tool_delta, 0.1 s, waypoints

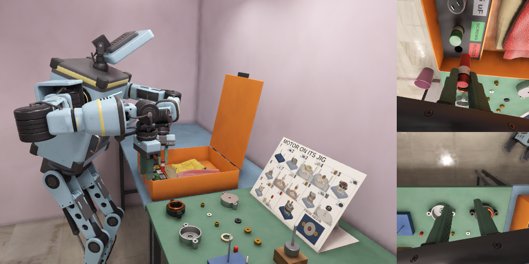R -154 397 850, 0 100 -1, -56 0 83, 36. L -137 484 1160, 8 91 -40, 98 0 19, 17. Base. Camera 642, 1 28 96, 100 -5 0

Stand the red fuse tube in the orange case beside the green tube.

R500500500 L489490516499500500483 B500500500
